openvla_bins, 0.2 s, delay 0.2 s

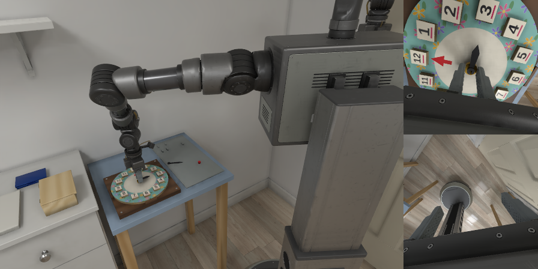R 711 -345 1068, 4 86 50, 100 -5 0, 110. L -275 191 1091, 4 86 50, 50 42 -76, 22. Camera 755, -4 -86 -50

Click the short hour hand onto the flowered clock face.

128 128 128 128 128 128 255 127 122 123 128 128 128 51
